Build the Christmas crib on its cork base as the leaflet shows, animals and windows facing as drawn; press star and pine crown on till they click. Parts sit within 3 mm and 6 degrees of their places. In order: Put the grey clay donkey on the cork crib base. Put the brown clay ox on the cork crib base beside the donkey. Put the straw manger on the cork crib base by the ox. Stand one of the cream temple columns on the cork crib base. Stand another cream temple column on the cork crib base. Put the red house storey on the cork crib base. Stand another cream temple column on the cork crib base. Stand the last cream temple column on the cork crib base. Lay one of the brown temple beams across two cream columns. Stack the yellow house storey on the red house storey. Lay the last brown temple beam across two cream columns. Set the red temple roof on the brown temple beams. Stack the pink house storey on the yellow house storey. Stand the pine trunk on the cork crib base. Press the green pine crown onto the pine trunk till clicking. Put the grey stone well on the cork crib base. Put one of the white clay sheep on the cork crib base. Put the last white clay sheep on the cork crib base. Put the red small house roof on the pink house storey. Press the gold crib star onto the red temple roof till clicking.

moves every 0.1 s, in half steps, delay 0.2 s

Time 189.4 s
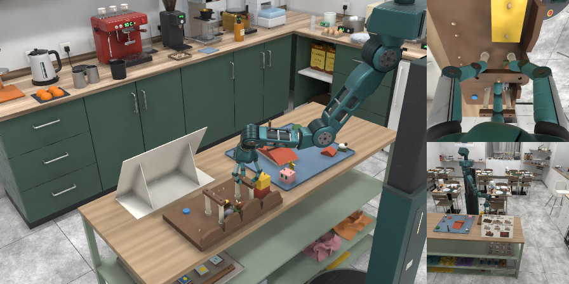C529 R523738606498600498520498402047t500468653i528516653m472516652e593684598

R498468564500512500500m501500500
R501478588500516500500
R503486604500518502500t500502499i498499499m502499499
R509492610500520502500t500505498i493496498m506497498
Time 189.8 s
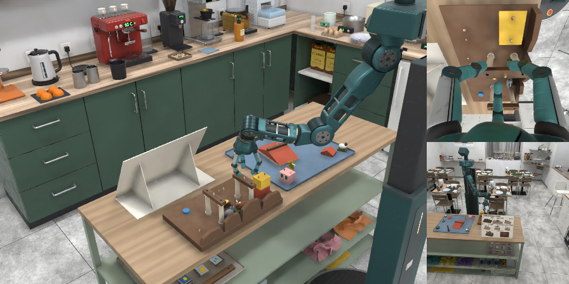C529 R523730613498600498515498401047t500468653i528516653m472516652e592684600

R515496610500520502500t500501500i498499500m501499500
R521500609502520502500t500503499i496498499m504498499
R525502607502520502500t500498501i501501501m499501501
R531504605502520500500t500503499i496498499m504498499
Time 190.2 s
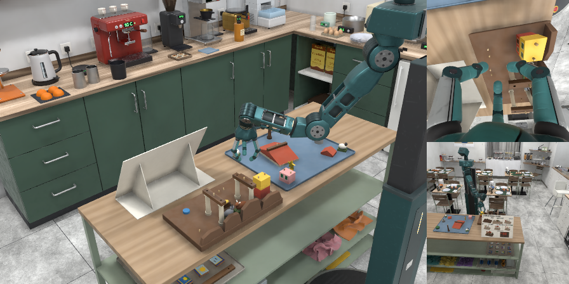C529 R525728635496600497501497400039t500471651i524514651m476514651e591683610

R537506605502520500500t500500501i501501501m499500501
R541508603502518502500t500501500i498499500m501499500
R545508601502518502500t500504499i495497498m505497498
R551510599502520502500t500500501i499500500m500500501
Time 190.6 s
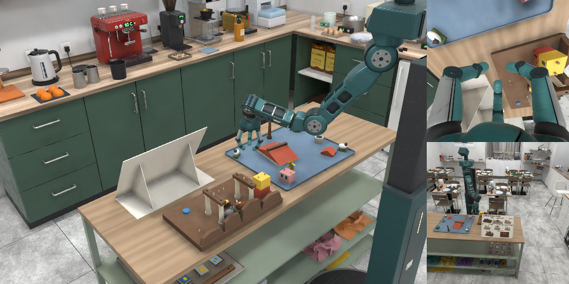C529 R531729658495600499486498401037t500472651i522513651m477513651e593682619

R555512594502520500500t500503499i496498499m504498499
R559516590502520500500t500498501i504502502m496502502
R563518588502520502500
R567522586502518502500
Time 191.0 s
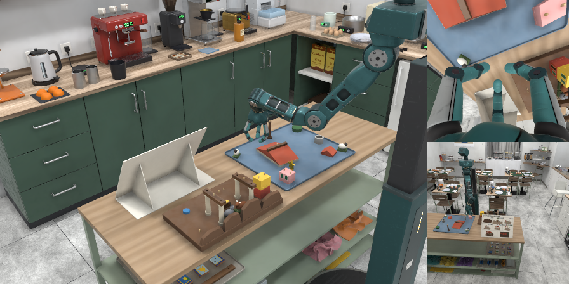C529 R542732678494600500473498404033t500473652i520512651m479512651e597682628

R568526580502518500500
R570530574502518500500
R564536564504516500500
R553540548502512500500
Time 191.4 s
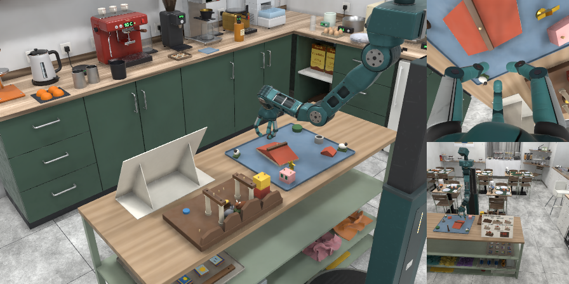C529 R555736696494600501460499408038t500472652i523513653m476514652e602682636

R537540533502508500500
R523538519502504500500
R510528508502502500500
R504514502
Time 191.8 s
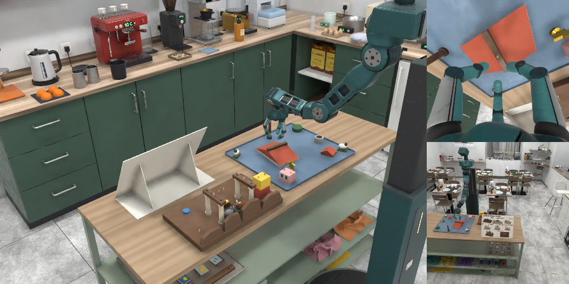C529 R567744707494600503452499412039t500472652i524514653m476514653e606681641

hold
R500500500
hold
R500506500t500501500i497498499m503498499
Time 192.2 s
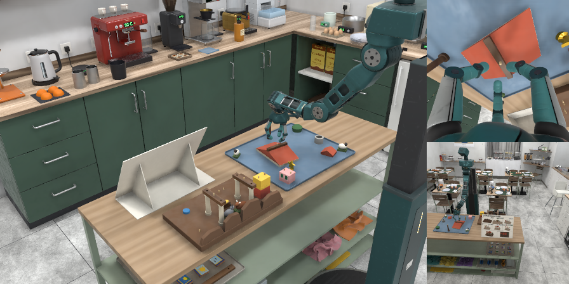C529 R568748708494600503451500413039t500472652i524514653m476514653e606681641

R500518500500502500500t500505498i493496497m507496497
R500530500t500501500i497498499m503498499
R500538500i502501501m499501501
R500536500
R500526500
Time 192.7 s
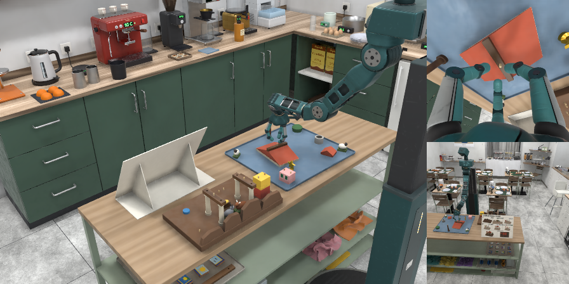C529 R568751708494600503450500413030t500475651i519511651m480511651e605680642

R500518500
R500516500
R500512500
hold
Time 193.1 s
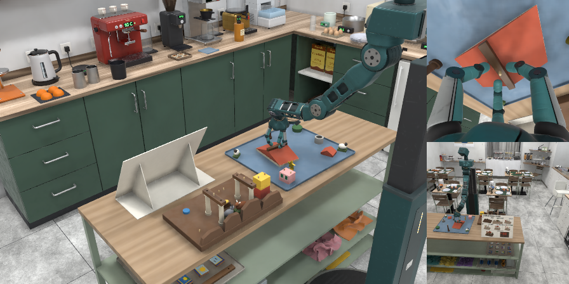C529 R568757708494600503450500413036t500474652i523513653m478513653e604679644

hold
hold
Rt500505500i495497500m504497500
Rt500509500
Rt500504500m505497500
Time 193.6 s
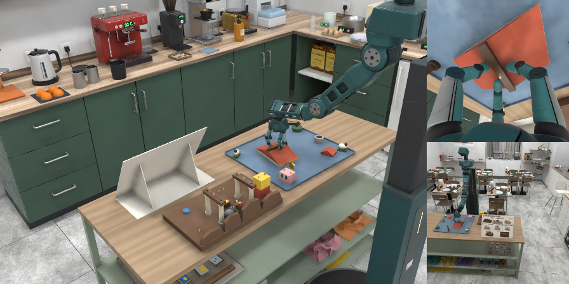C529 R568759708494600504450500413036t500474652i523513653m477513653e604678644

Rt500504501i495497500m505497500
Rt500502499i497498499m503498499
Rt500507497i491495496m508496496
Rt500511494i486492492m513493492
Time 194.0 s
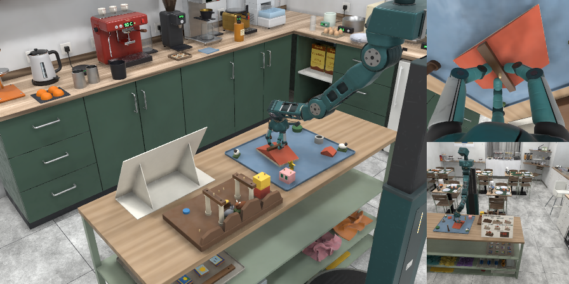C529 R568759708494600504450500413026t500479653i519511653m482510653e604678644

Rt500512495i485491492m514492492
Rt500508497i488493494m510494495
Rt500505498i490494495m506496497
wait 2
R500484500
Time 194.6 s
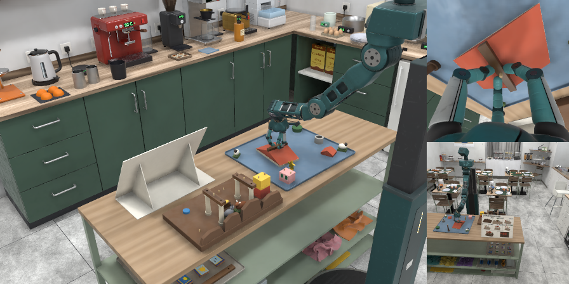C529 R568759708494600503450500413018t500484651i518510652m487508650e603678644

R498464498500498500500
R490440496502496500500m506496497
R482426489500492500500m505497497
R465416477500484500500i488493494m507496496
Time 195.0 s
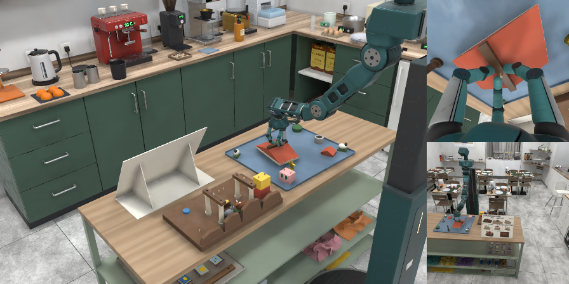C529 R568754708494600503451500413018t500485651i518510652m487508650e605680643

R449414467500478500500t500506497i486492493m508495495
R437420458500472500500t500507497i485491493m509495495
R430426450498468500500i485491492
R428436442498466498500
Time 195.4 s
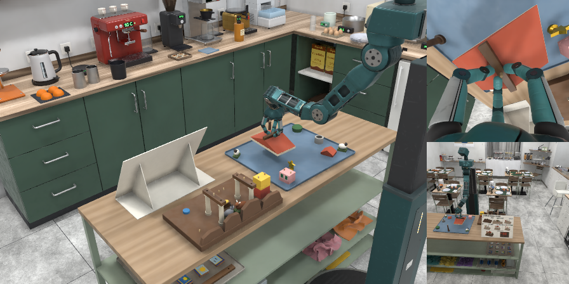C529 R560737703493600504462501408017t500485650i518510652m488507650e604682638

R426444438500464498500
R426452430500464500500
R428454426498462502500
R430460422498462500500
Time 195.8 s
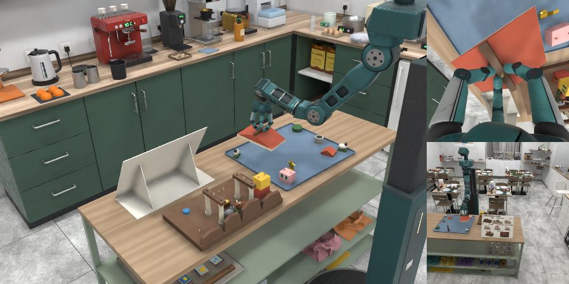C529 R545725691494600502486501401015t500487650i518511652m489506649e598681634

R432464418498462500500
R435470414500462500500
R439472412500462500500
R443476408498462500500
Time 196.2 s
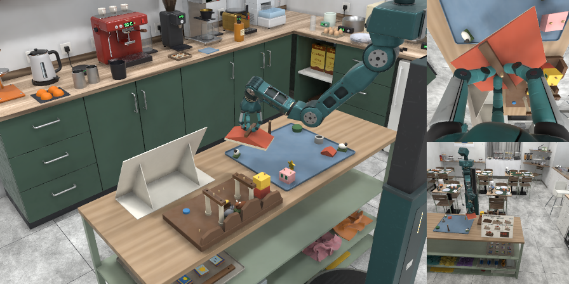C529 R530717674494600499514500401015t500487650i518511652m489506649e592679629

R447476404498462502500
R453480401498460502500
R457484399498460500500
R461486399500462500500
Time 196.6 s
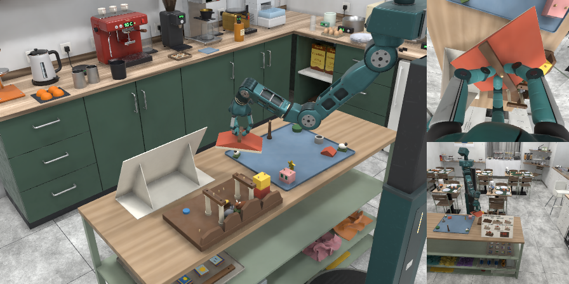C529 R518712654494600498541500409015t500487650i518511652m489506649e587678621

R465488397500462500500
R469490393498462502500
R473492391498462502500
R481496391498462500500
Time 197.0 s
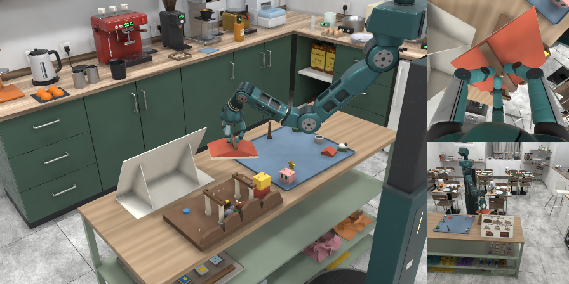C529 R510709633495600496565500424015t500487650i518511652m489506649e584677613

R485498390498462500500
R491502392498462500500
R495506396500464500500
R499514410500468500500
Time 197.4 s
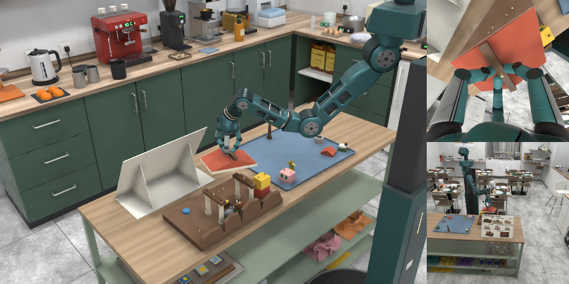C529 R505709609496600494583500445015t500487650i518511652m489506649e583677604

R502520428498474502500
R503526456498484502500
R501528480
R502520494
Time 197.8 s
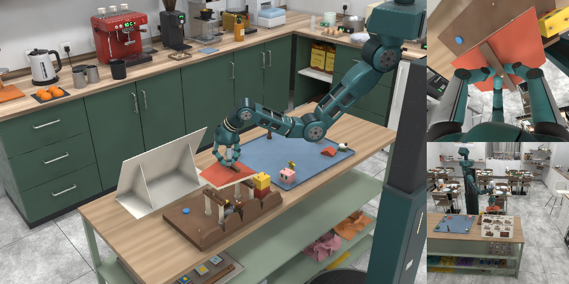C529 R505713592497600493593500464015t500487650i518511652m489506649e584678597

R500506500498500500500
hold
hold
R500498500502500498500
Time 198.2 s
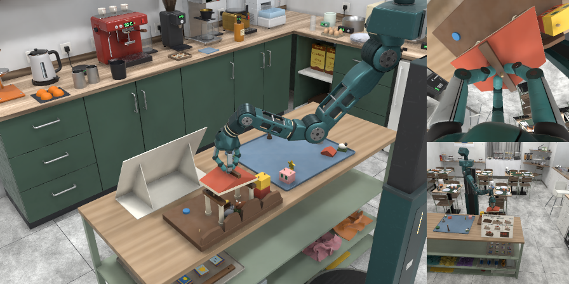C529 R505716590498600493594500465015t500487650i518511652m489506649e586679596

R500502498508500492500
R498506498514498486500
R498510498512498488500
R498510498
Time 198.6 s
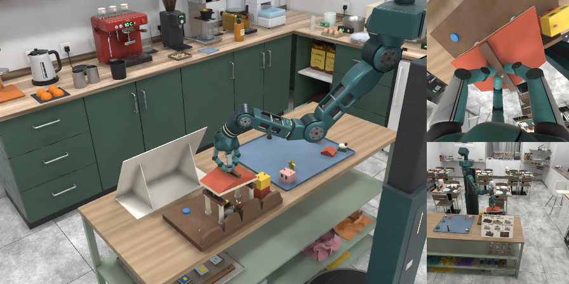C529 R505717590501600496594497465015t500487650i518511652m489506649e584678596

R500510500
R502508502
R502508502
R502510500
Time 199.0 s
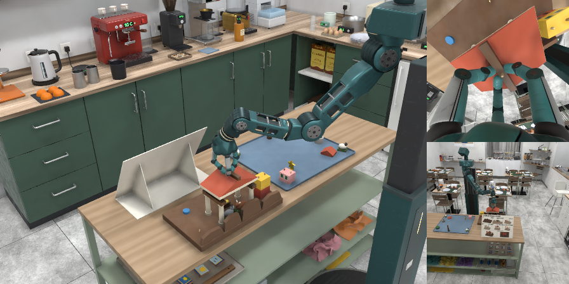C529 R505719590506600500594495466015t500487650i518511652m489506649e582675594

R500510500
R500510500
R500510500
R502508500
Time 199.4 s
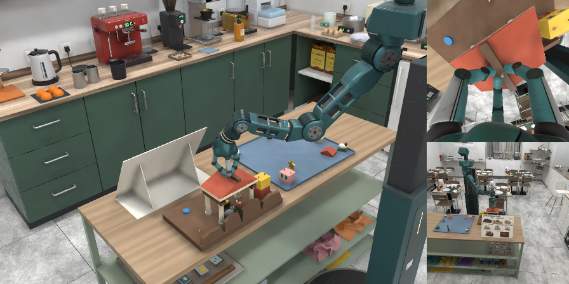C529 R505721590505600500594495466015t500487650i518511652m489506649e582676594

R502506500
R502506500
R500506500
hold
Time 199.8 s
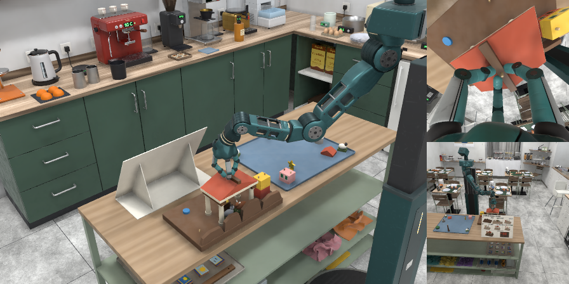C529 R505723590505600500594495466015t500487650i518511652m489506649e583676594

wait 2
R500502500t500501499i488493494m503498498
Rt500493501i497498498m495503501
Rt500488503i503502500m489506504
Rt500487503i505503500m488507504
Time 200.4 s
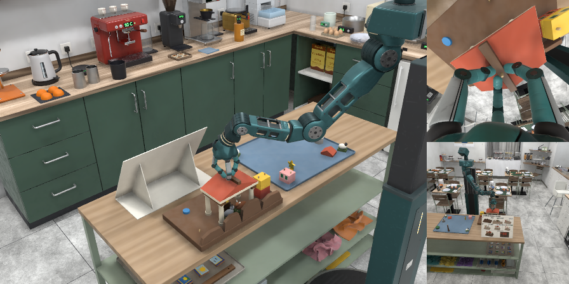C529 R505724590505600500594495466015t500487650i518511652m489506649e583676594

Rt500490502m489506503
Rt500493501m496503501
Rt500495501
R500498502
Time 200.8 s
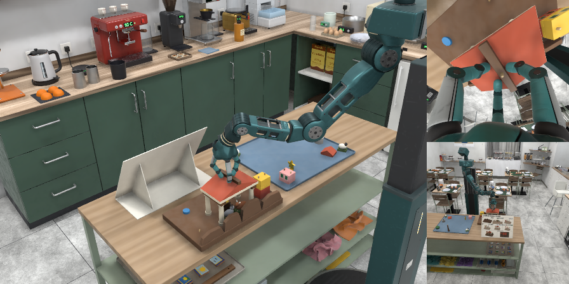C529 R505724590505600500594495466036t500474652i523513652m477513653e583676594

R500484502i499500500
R502468502500502500500t500501500
R506456510500510500500t500503500m501500500
R511452522500522498500
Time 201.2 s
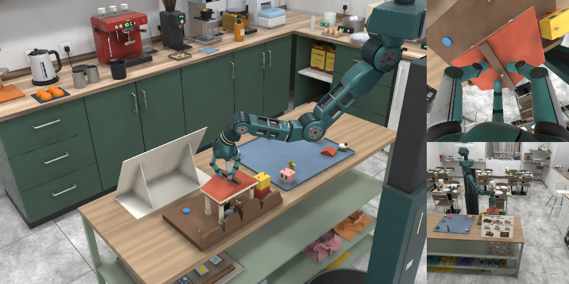C529 R505722590505600500594495465040t500470653i523513652m476514653e583676594

R521462543502542498500
R530474563502560500500
R538486569500572500500
R544492567500576498500
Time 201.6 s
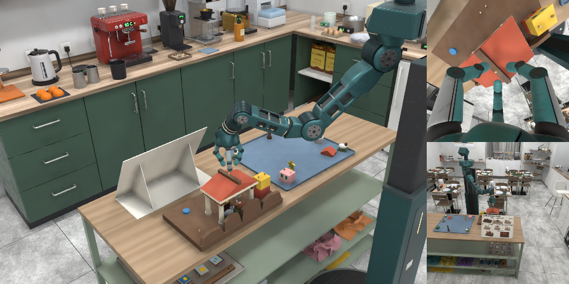C529 R508714597506600499584495446037t500473653i523513652m477513653e582675595

R548496561500576498500
R546496555500576500500t500499499i502501500m499501499
R542496551500576504500
R535496549500574508500t500499500m499501500
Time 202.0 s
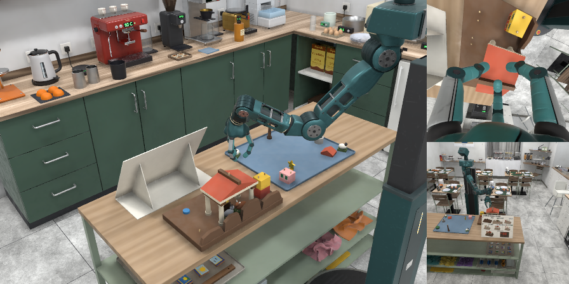C529 R517712610504600496544495410037t500473653i523513652m477513653e584677599

R520494555503572518500t500498500i502501500m498501500
R502492562505568528500t500497500i502501500m497502500
R490492568505564536500i502501500
R484488569505562540500t500498500i502501500m498501500
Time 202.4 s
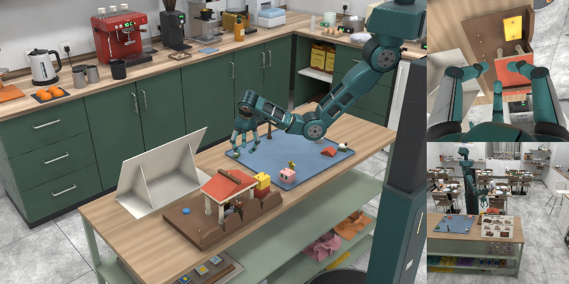C529 R523710621491600497492497400041t500471652i525514652m476514652e586680603

R484486567501560544500t500497500i503501500m498501500
R486486564497560546500m498501500
R488488560493558546500t500496500i503502500m496502500
R490488554489558546500t500498500m497501500
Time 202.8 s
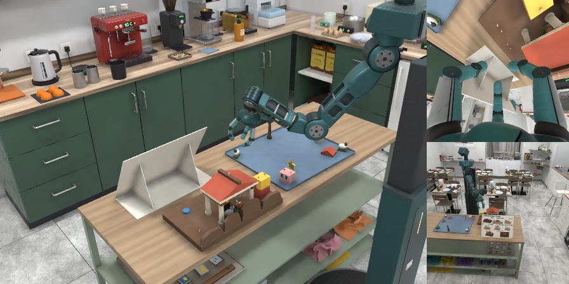C529 R519708636463592509451489413047t500468652i527516652m473516652e590682608

R493490548483556547500t500497500i503502500m497502500
R495490542477554547500
R499494536471552545500t500496500i503502500m497502500
R503496528469550541500
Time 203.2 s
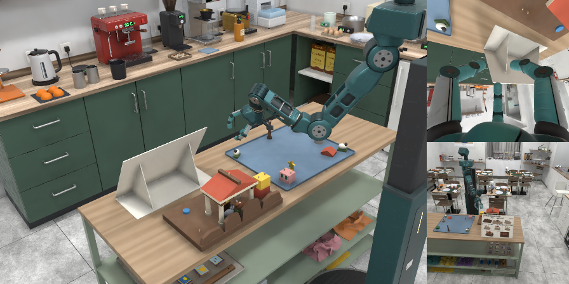C529 R516705647441577522429462441054t500465652i530518652m470518652e594685612

R504498516477534527500t500498500
hold
R500500500498502502500
hold
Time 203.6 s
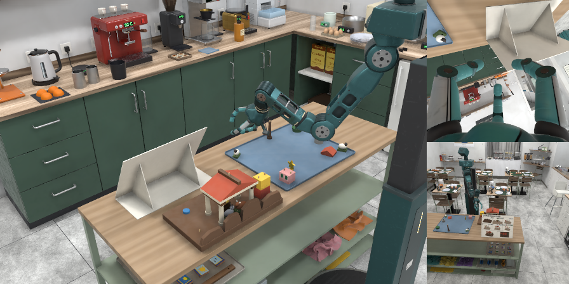C529 R517704652430566528428436472060t500462652i533519653m467519652e599687615

R500500502498502502500t500498500i502501500m498501500
R504500506484518512500
R510502510469536527500t500498500i502501500
R516506510457546531500t500498500i502501500m498501500
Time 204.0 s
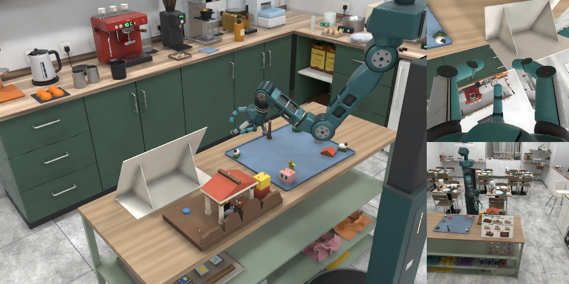C529 R516704652430565528429434475062t500461652i534519653m466519652e599687615

R520508507451548529500t500498500i502501500m498501500
R524512501449550526500t500497500i503502500m497502500
R530516497447550522500
R536518495446550516500
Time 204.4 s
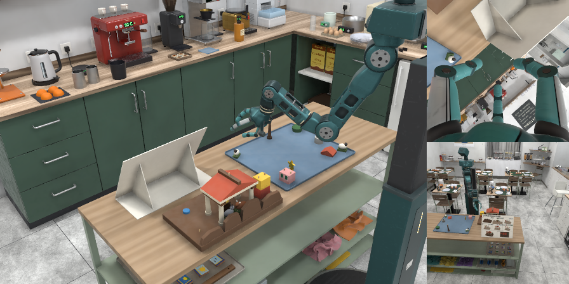C529 R520705654427559533444420520066t500458652i536521653m464521652e604689617

R542520495444550512500
R548524493444550506500
R554530490446550500500
R560534488448552494500
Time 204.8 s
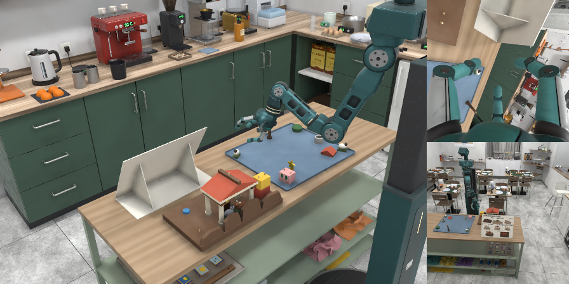C529 R528709653433565535468432566070t500457652i538522653m462522652e611692617

R566538488448554490500
R572540488451556483500
R578542488455556479500
R584544488457558473500
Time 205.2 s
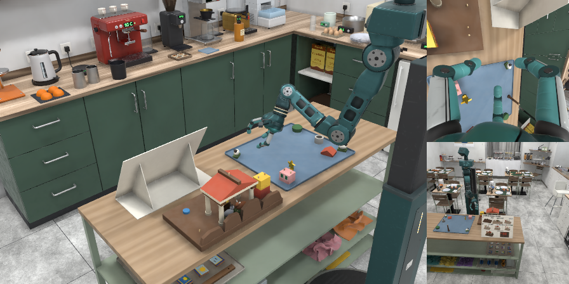C529 R541717650449581530498464593071t500457652i538522653m462522652e618694617

R586546487461558471500
R586546487465558469500
R586548487469560467500
R572546492473564471500
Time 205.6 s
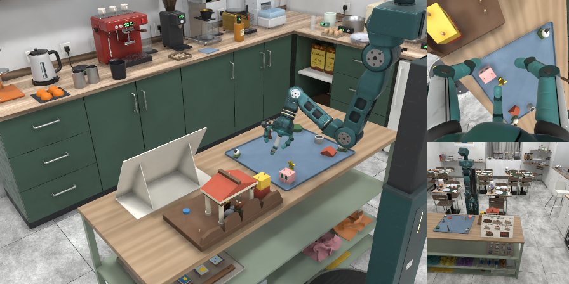C529 R560727647476595519533489594071t500457652i538522653m462522652e625696614

R554546498477568477500
R530546509484570486500
R511546518490570496500
R501550522496564502500
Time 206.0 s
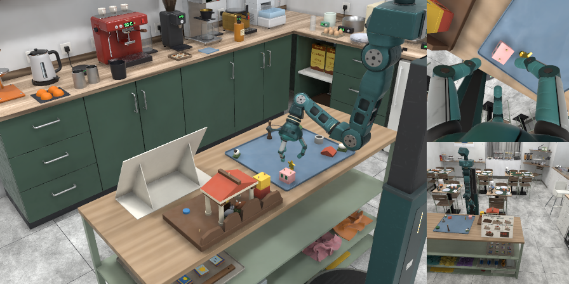C529 R574737645501600505572496570071t500457652i538522653m462522652e631697611

R499552522498556504500
R497548518498542504500
R492540514500528504500
R494524510502514502500
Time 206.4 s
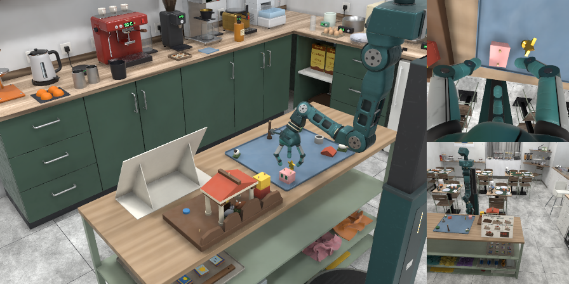C529 R574747649501600500595499532071t500457652i538522653m462522652e635698608

R498510504
hold
hold
R498512500500500502500t500501500i499499500m501499500
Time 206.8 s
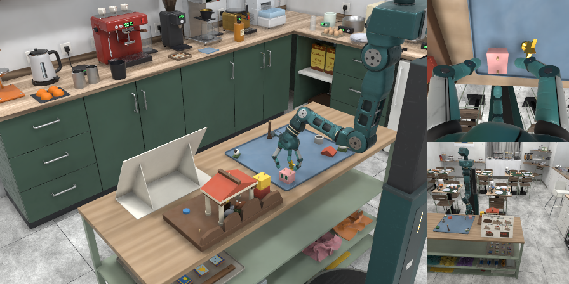C529 R573752651500600500597500523071t500457652i538522653m462522652e635698607

R498526500t500503499i495497499m504498499
R498540500t500501500i499499500m501499500
R500544500
R500538500
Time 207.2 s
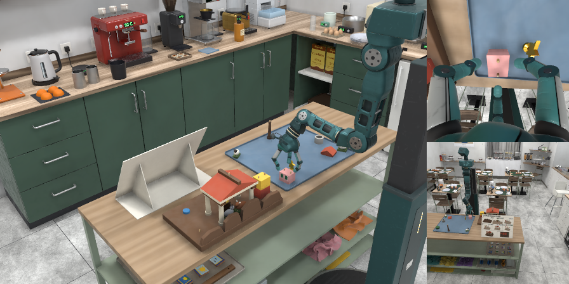C529 R573755651500600500597500523066t500458652i535520652m464521652e635698607

R500528500
R500520500
R500514500
R500510500
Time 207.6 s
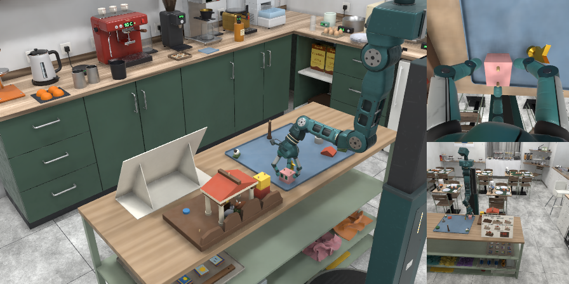C529 R573763651500600500597500523068t500458652i536521652m464521652e635698607

R498506500
R500504500
hold
hold
